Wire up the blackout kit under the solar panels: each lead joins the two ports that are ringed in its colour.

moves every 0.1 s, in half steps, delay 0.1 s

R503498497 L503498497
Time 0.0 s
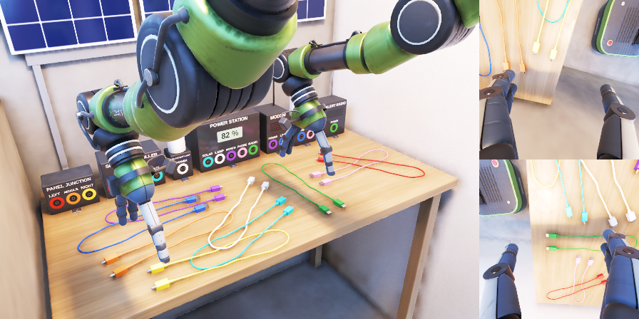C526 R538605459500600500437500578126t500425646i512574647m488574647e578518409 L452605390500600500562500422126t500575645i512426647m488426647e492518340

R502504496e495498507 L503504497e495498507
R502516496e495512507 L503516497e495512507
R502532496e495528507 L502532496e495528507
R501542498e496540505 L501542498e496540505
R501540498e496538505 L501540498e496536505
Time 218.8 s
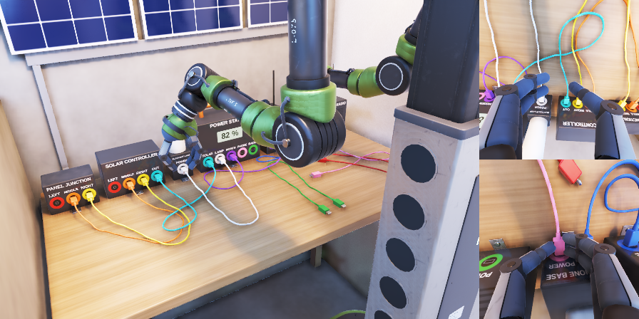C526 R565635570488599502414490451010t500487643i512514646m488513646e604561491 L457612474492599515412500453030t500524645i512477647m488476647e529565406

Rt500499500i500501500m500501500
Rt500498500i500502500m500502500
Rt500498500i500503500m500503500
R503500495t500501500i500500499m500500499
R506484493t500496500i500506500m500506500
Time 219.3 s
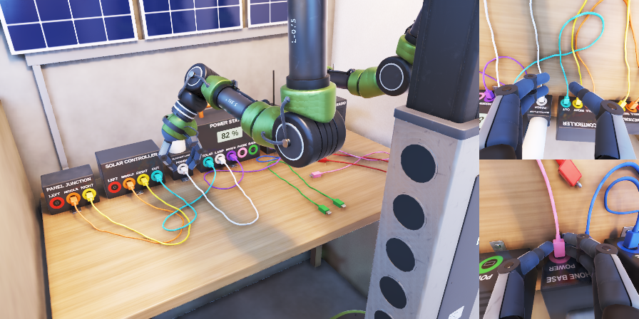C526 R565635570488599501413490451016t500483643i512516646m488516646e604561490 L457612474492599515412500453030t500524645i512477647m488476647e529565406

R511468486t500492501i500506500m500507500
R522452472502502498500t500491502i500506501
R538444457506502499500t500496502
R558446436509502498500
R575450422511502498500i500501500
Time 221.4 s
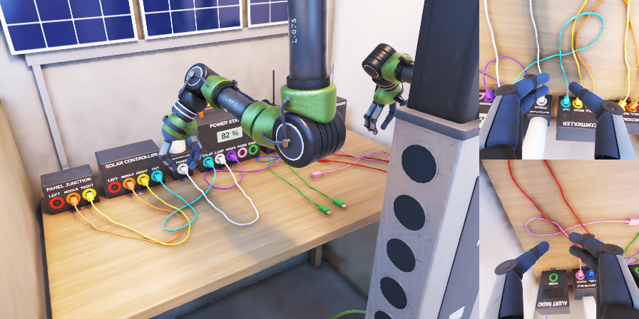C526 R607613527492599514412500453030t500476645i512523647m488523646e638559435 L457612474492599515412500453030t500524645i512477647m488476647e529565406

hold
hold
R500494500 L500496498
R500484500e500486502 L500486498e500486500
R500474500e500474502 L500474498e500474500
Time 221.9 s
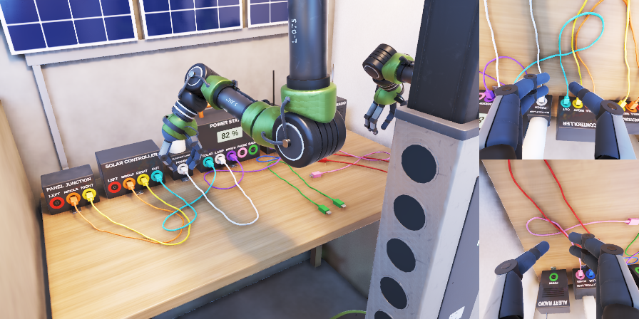C526 R607612527492599515412500453030t500476645i512523647m488523646e638559435 L457612474492599515412500453030t500524645i512477647m488476647e529565406

R500472498e500470502 L500470500e500468500
R500480498
hold
hold
hold
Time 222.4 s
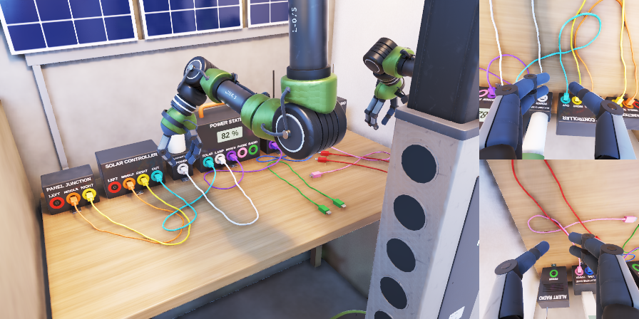C526 R607608527492599515412500453030t500476645i512523647m488523646e638555435 L457608474492599515412500453030t500524645i512477647m488476647e529561406

L502498498
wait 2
B500495500
B500483500
L502498500 B500469500
B500462500
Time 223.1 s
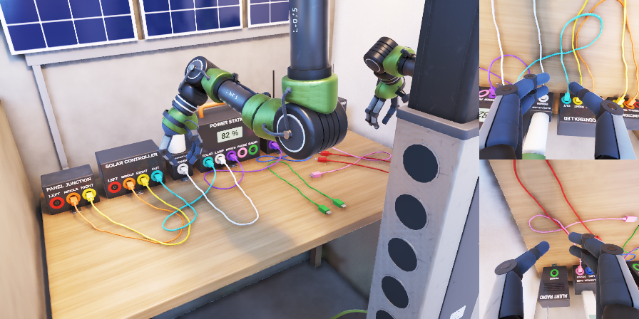C526 R608608527492599515412500453030t500476645i512523647m488523646e641555436 L459609475493599515412500453030t500524645i512477647m488476647e532561408

B500467500
B500481500
hold
hold
hold
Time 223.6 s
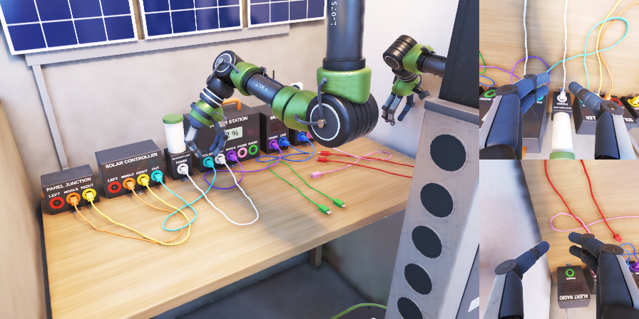C526 R623609535491599514412499453030t500476645i512523647m488523646e652555442 L473607483491599514412499453030t500524645i512477647m488476647e543561414

hold
hold
hold
hold
hold
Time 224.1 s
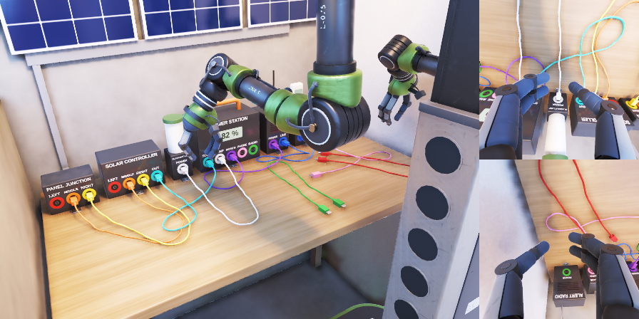C526 R620608534492599515412500453030t500476645i512523647m488523646e651555442 L470608481492599515412500453030t500524645i512477647m488476647e542561413

hold
hold
hold
hold
hold
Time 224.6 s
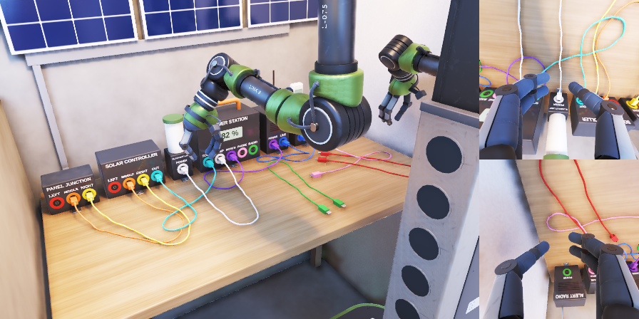C526 R620608534492599515412500453030t500476645i512523647m488523646e652555442 L470608481492599515412500453030t500524645i512477647m488476647e543561414

L519502508
L535506517
L561512531500498500500
L581514541500496498500
L602518552501494496500
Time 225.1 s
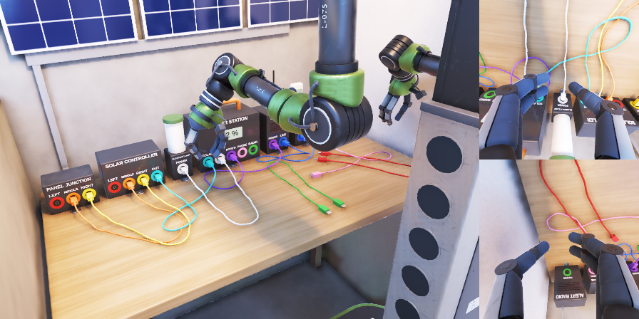C526 R620608534492599515412500453030t500476645i512523647m488523646e652555442 L475609484492599514412500452030t500524645i512477647m488476647e542561413

L616522561501490496500
L626524565501488494500
L629524567501484494500
L631524568504482493500
L631524568504480491500
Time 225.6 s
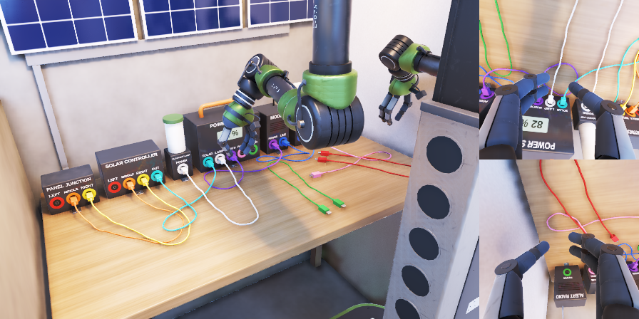C526 R620608534492599515412500453030t500476645i512523647m488523646e652555442 L497613496493599514416502447030t500524645i512477647m488476647e539562414

L633524568508480489500
L633524568511480488500
L631524568517480487500
L631524568520480484500
L631524566520476482500
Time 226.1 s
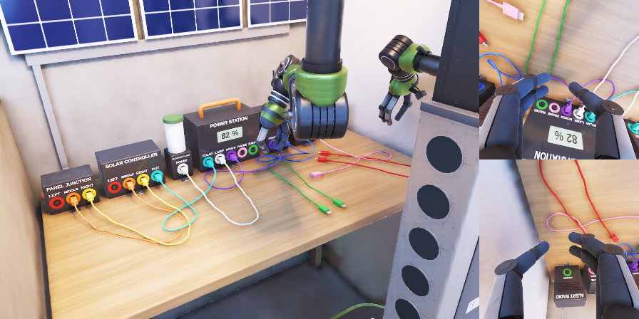C526 R620608534492599515412500453030t500476645i512523647m488523646e652555442 L523619510496598519424509436030t500524645i512477647m488476647e537562424

L631524566519472479500
L631524568515464479500
L629526567511460478500
L618528563504458480500
L603528554497460485500
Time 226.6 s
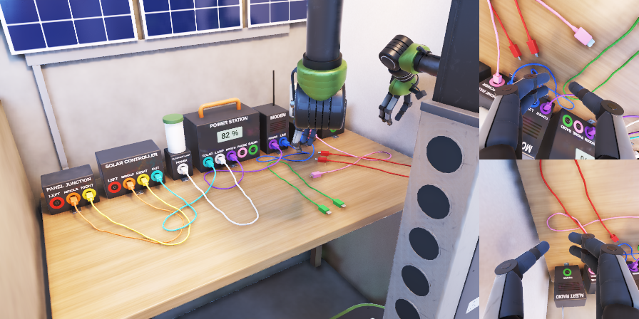C526 R620608534492599515412500453030t500476645i512523647m488523646e652555442 L549624524502595530440526424030t500524645i512477647m488476647e540561436

L577528542491468492500
L555528530489476496500
L532520515490486498500
L515510505494492499500
hold
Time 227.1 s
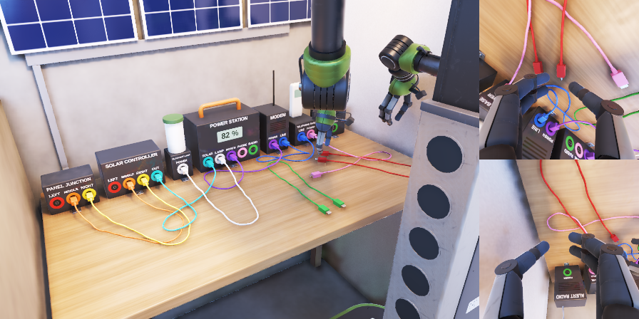C526 R621608534492599515412500453030t500476645i512523647m488523646e652555442 L565630532501596527460525412030t500524645i512477647m488476647e546556451

L498500498
hold
hold
L501510504487496503500
L504520509474492507500
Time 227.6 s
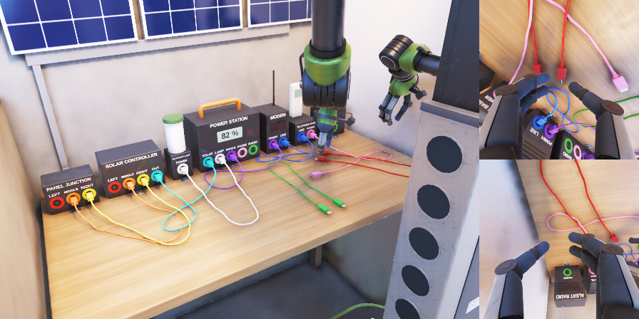C526 R620608534492599515412500453030t500476645i512523647m488523646e652555442 L565630532501597525461524411030t500524645i512477647m488476647e547556453

L507528516463488511500
L507532514461488510500
L504536509472492508500
L502538502t500497501i500505500m500506500
L501536496t500496501
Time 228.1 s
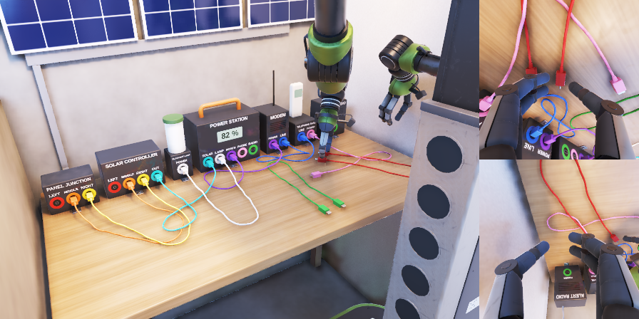C526 R621608534492599515412500453030t500476645i512523647m488523646e652555442 L566636535495600505466503406030t500524645i512477647m488476647e552545473

L499528494t500496500i500505500m500506499
L499516494t500494500i500505500m500507500
L499508496t500494500i500505500m500506500
Lt500495500i500505500m500505500
Lt500499500i500505500m500502500
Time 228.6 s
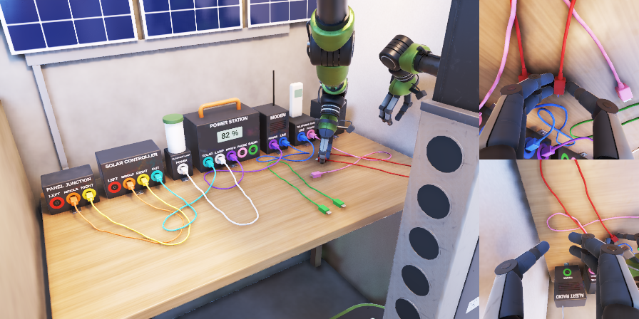C526 R621608534492599515412500453030t500476645i512523647m488523646e652555442 L567641535494600503466500406016t500517646i512484647m488485647e555539480

L499502496t500491497i500506498m500507497
L499500496t500475487i500518492m500520491
L499494496t500462475i500529484m500531483
L499486496t500460471i500533481m500534480
L498470498506500499500t500462473
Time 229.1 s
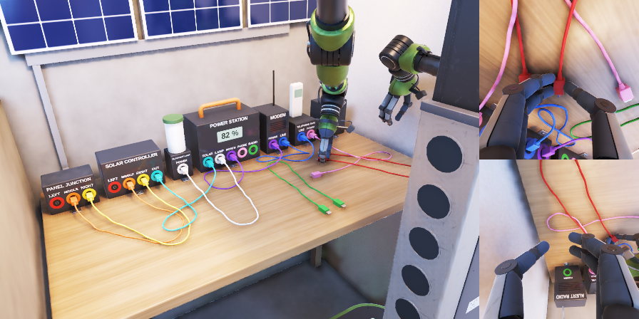C526 R621608534492599515412500453030t500476645i512523647m488523646e652555442 L567641535494600503467500406010t500513644i512486646m488486647e555539480

L499458496515500497500t500463474m500535479
L497454493526502491500
L498456491533504488500
L498468491526502491500
L497480493515502495500
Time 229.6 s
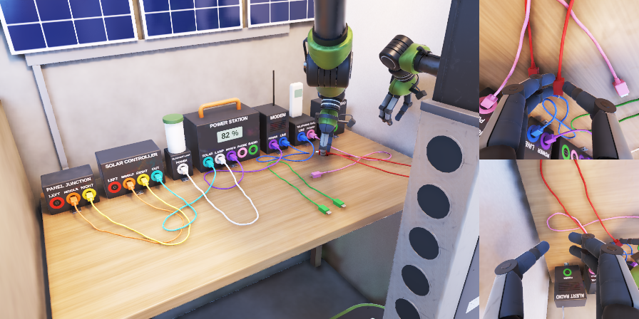C526 R621608534492599515412500453030t500476645i512523647m488523646e652555442 L567634535497599513466512407010t500513644i512485646m488486647e550550465

L498492498
hold
hold
hold
hold
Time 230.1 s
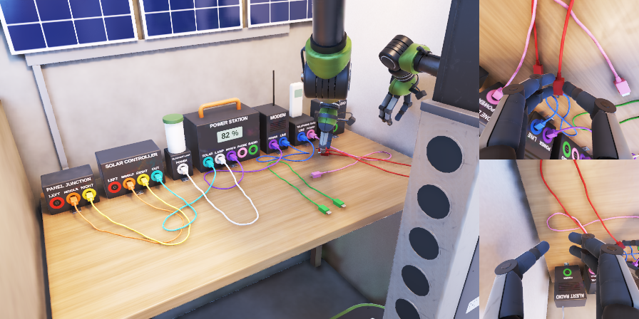C526 R621608534492599515412500453030t500476645i512523647m488523646e652555442 L566632534500598520465519408010t500513644i512485646m488486647e548553459

hold
L499498496t500464475i500534480
L499498496
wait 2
L482496490504500499500
L463492482509500498500
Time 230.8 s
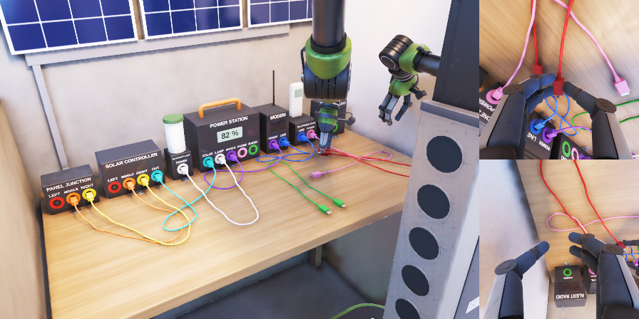C526 R620608534492599515412500453030t500476645i512523647m488523646e652555442 L566632534500598520465518408010t500513644i512486646m488486647e548553459

L435490470513502499500
L412488459513504499500
L390486451512506500500
L376486446508508502500
L367486444505510503500
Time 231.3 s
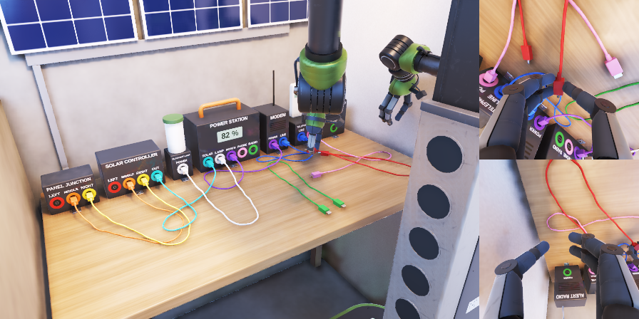C526 R620608534492599515412500453030t500476645i512523647m488523646e652555442 L554630529501596526464525410010t500513644i512486646m488486647e542558447

L363486443499510504500
L361488443495510505500
L361488443489510506500
L361490443487508505500
L361492443483508503500t500464476i500534479m500536478
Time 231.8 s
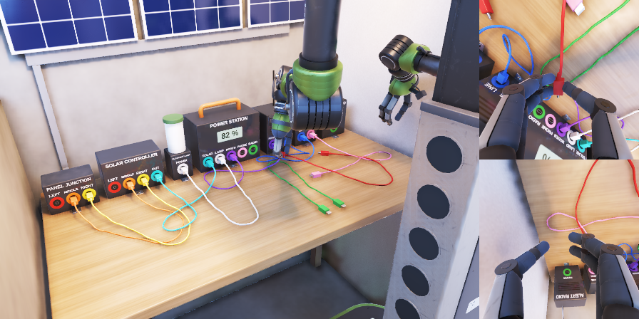C526 R620608534492599515412500453030t500476645i512523647m488523646e652555442 L526628518502597526458524413010t500513644i512486646m488486647e536561433

L361494443487510503500
L361494443491514502500
L361496441495516503500
L361498441497518504500
L361500441497520504500
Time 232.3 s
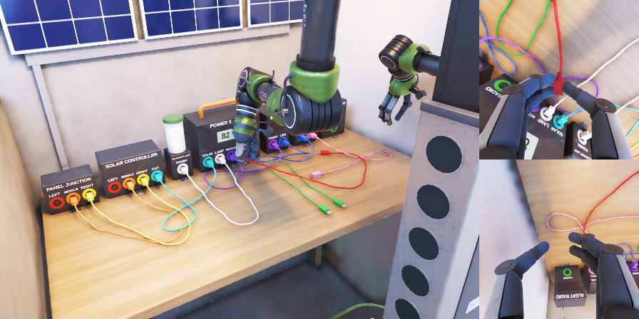C526 R620608534492599515412500453030t500476645i512523647m488523646e652555442 L499627507503598519450517415010t500513644i512486646m488486647e534561430

L361500443497520505500
L360500445497522505500
L360500445497522505500
L361502443497524505500
L359502442497524505500
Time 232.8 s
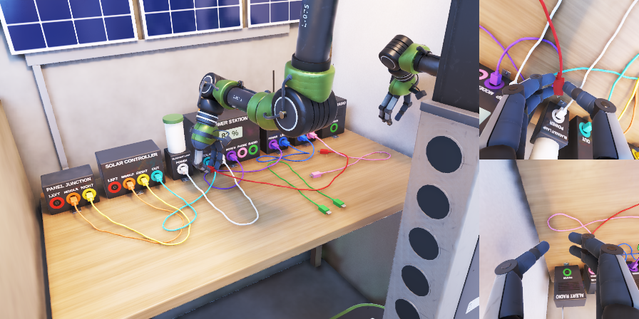C526 R620608534492599515412500453030t500476645i512523647m488523646e652555442 L471627496503599516438515423010t500513644i512486646m488486647e530561430

L359504442497526505500
L358504444499526506500
L360506447499528506500t500465477i500535479
L358506448499530506500
L357510450497532505500
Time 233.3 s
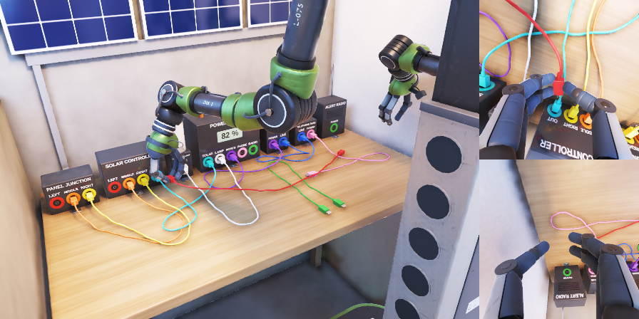C526 R620608534492599515412500453030t500476645i512523647m488523646e652555442 L443628484504599514426512434010t500513644i512486646m488487647e521560434

L359512452497532505500
L371516463499530506500
L386518477499526506500
L416522493499520506500
L440520506499514504500
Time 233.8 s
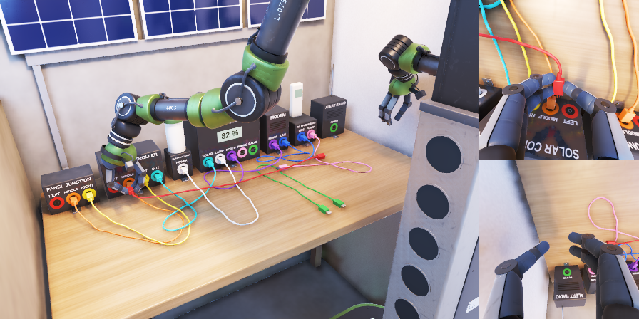C526 R620608534492599515412500453030t500476645i512523647m488523646e652555442 L416631476504599512413510451010t500513644i512486646m488487647e503554439

L467514510
L484506507
hold
hold
hold
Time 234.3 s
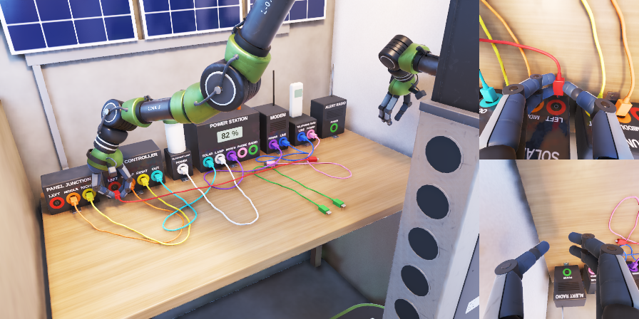C526 R620608534492599515412500453030t500476645i512523647m488523646e652555442 L407634477504599511410508457010t500513644i512486646m488487647e495549442

hold
hold
L504498501
hold
L504498501
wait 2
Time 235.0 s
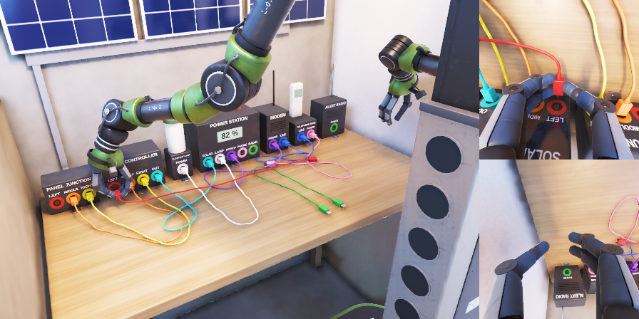C526 R620608534492599515412500453030t500476645i512523647m488523646e652555442 L408634477503599512410508457010t500513644i512486646m488487647e495550442

L502498502t500465478i500535478m500536477
L499498506
L498498510
L496496511
L495496513500500498500
L495496513
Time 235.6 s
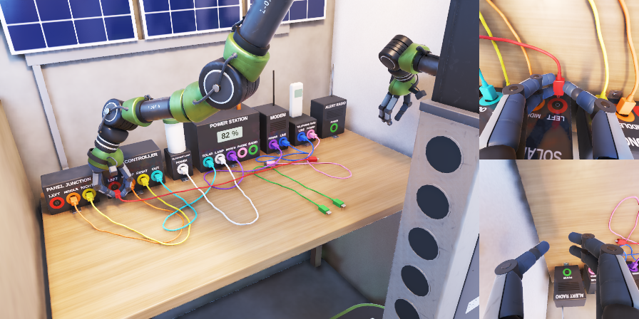C526 R620608534492599515412500453030t500476645i512523647m488523646e652555442 L407634479503599511410508457010t500513644i512486646m488487646e494549443

L495498513
L495498513
L495496513
L495496513
L495498513
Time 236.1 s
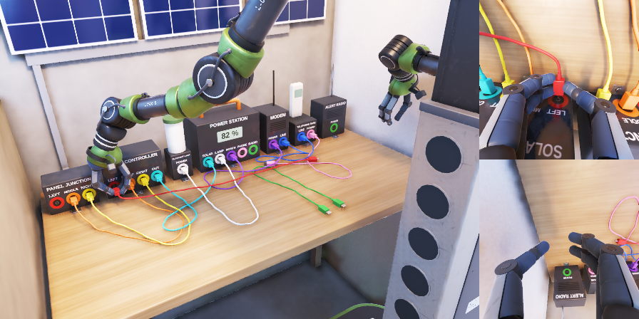C526 R620608534492599515412500453030t500476645i512523647m488523646e652555442 L406634482504599512410509457010t500513644i512486646m488487646e491546445

L493498513
L493496513
L493496513
L493496515
L492496519
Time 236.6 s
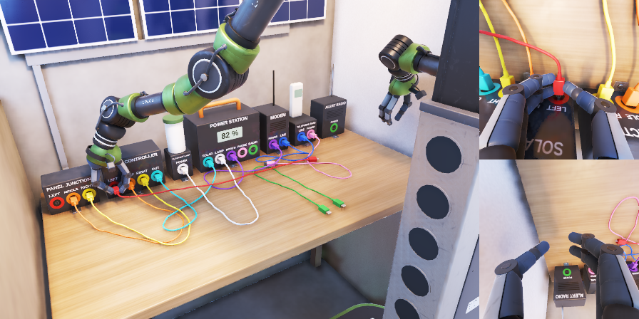C526 R620608534492599515412500453030t500476645i512523647m488523646e652555442 L405634484505599511410509457010t500513644i512486646m488487646e488544447

L490494520
L489494522
L487494524
L487494524
L486494526t500462473i500532482m500534481
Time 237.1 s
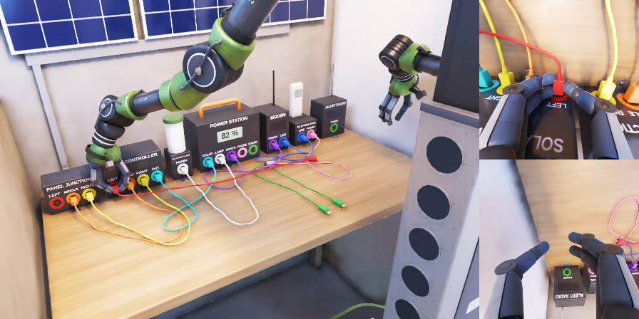C526 R620608534492599515412500453030t500476645i512523647m488523646e652555442 L404634485505599510410509457010t500513644i512486646m488487646e486542449

L484494529
L482494535
L480494539504500503500
L479492543
L497504504500500500500 B500500500
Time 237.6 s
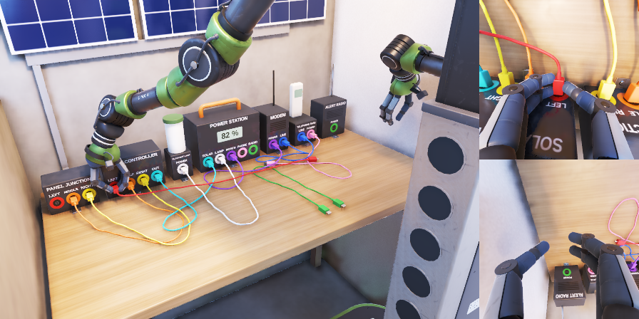C526 R621608533492598515412500453030t500476645i512523647m488523646e652555442 L404634485506599510410510457010t500512644i512485646m488486646e483539451

hold
hold
hold
L498502508
hold
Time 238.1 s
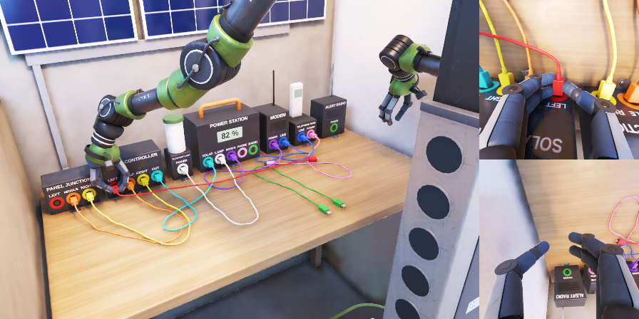C526 R620608534492599515412500453030t500476645i512523647m488523646e652555442 L404634485507599509410510458009t500512643i512485646m488486647e484540450

L499502506
L502502498
L505502495
L506502493
hold
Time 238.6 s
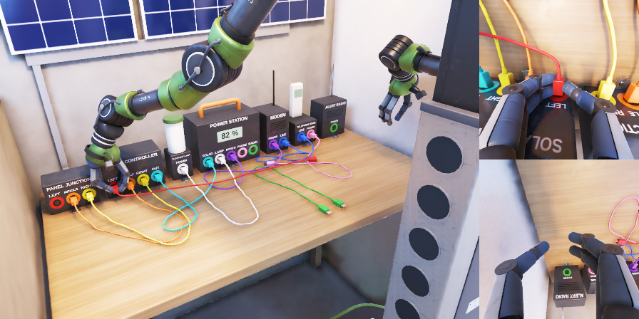C526 R620608534492599515412500453030t500476645i512523647m488523646e652555442 L404634485506599510410510458009t500512643i512485646m488486647e485541449

hold
hold
L502498498500500500500
hold
hold
hold
L502498498
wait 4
L503500496t500479489i500518492m500519492
L503502495t500499500i500501500m500501500
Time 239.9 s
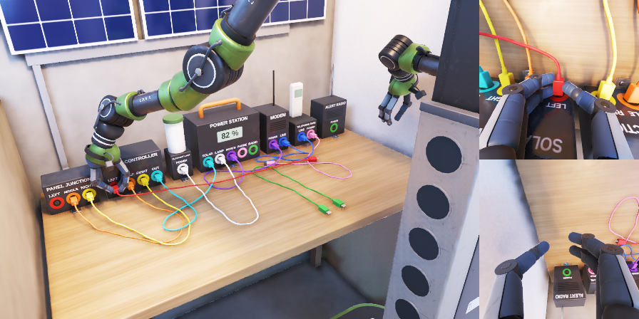C526 R620608534492599515412500453030t500476645i512523647m488523646e652555442 L404634485506599510410510458009t500512643i512485646m488486647e486542449

L504504493498498500500t500501500i500499500m500499500
Lt500503500i500498500m500498500
Lt500503500i500497500m500497500
Lt500505500i500496499m500495499
Lt500505501i500497500m500495499
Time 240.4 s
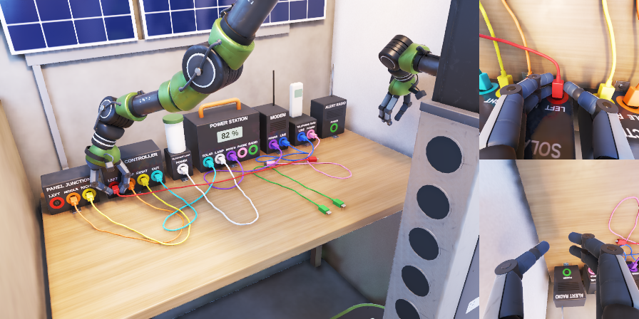C526 R620608534492599515412500453030t500476645i512523647m488523646e652555442 L404635484506599510410510457016t500516644i512482647m488483647e486542449

Lt500504501m500497499
Lt500503501m500499500
hold
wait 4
L509490498t500503500i500498500m500498500
L517476497
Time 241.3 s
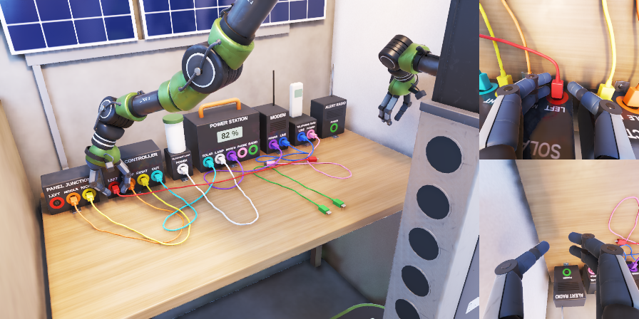C526 R620608534492599515412500453030t500476645i512523647m488523646e652555442 L404635484506599509410510457025t500521645i512479647m488479647e486542449

L536464501i500498500
L559456510
L588460520
L612468530
L629480537
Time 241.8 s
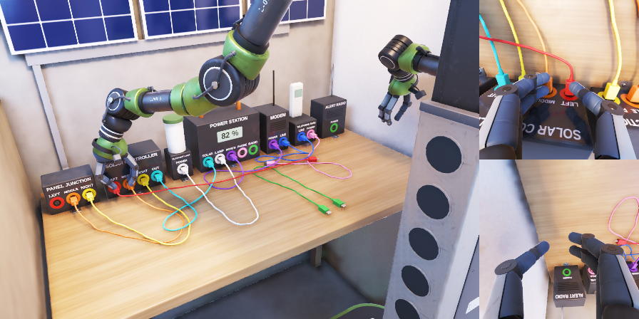C526 R620608534492599515412500453030t500476645i512523647m488523646e652555442 L412629485506599509410510457030t500524645i512477647m488477647e496549445

L637488541
L638494543500504500500
L638496543500508500500
L638498543500518500500
L638498543500526500500
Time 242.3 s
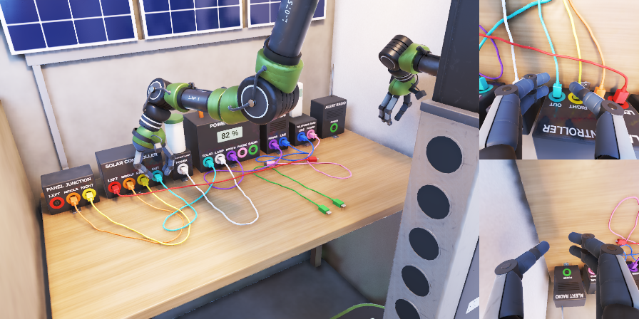C526 R620608534492599515412500453030t500476645i512523647m488523646e652555442 L438627493506599509410509458030t500524645i512477647m488477647e515557439

L636500545500534500500
L636500545500540500500
L636500545500546500500
L638498545500552500500
L638498545502556500500
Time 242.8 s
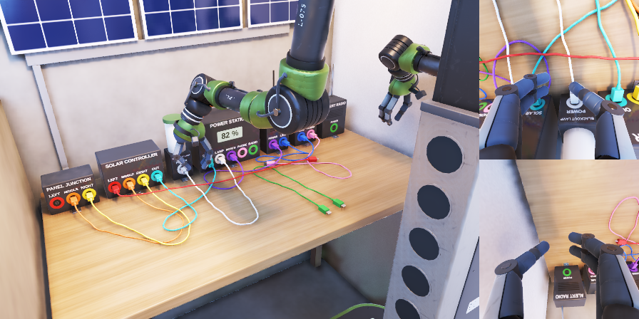C526 R620608534492599515412500453030t500476645i512523647m488523646e652555442 L465627502507600507402508480030t500524645i512477647m488477647e529561432

L636500545502560502500
L636500543502562502500
L636500543502564502500
L636500543502566500500
L636500545502568500500
